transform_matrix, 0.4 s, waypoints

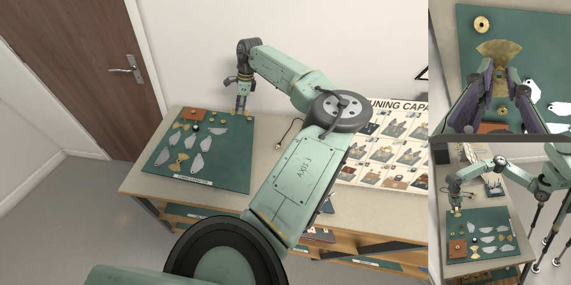R 823 -26 99, 1 0 -100, -100 0 -1, 18. Base. Camera 234 12 495, 67 10 -74, 15 -99 0
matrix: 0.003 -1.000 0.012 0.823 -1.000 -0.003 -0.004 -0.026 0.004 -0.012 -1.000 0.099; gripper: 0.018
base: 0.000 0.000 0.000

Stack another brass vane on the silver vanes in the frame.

matrix: 0.238 -0.971 -0.002 0.712 -0.971 -0.238 -0.003 -0.108 0.002 0.002 -1.000 0.129; gripper: 0.010
